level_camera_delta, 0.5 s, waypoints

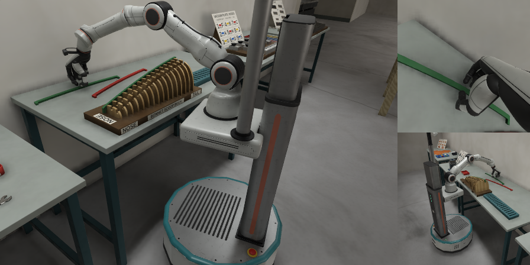R -601 571 1371, 11 99 -7, -79 13 60, 13, tips 25 42 155, 25 91 157, 9 62 105, -14 57 94, -30 56 85. Base. Camera 1381, 3 51 86, 100 -6 0

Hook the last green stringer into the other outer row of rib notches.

R500513500500500500499t500501500i500500500m500500500r500500500l500500500 B500500500
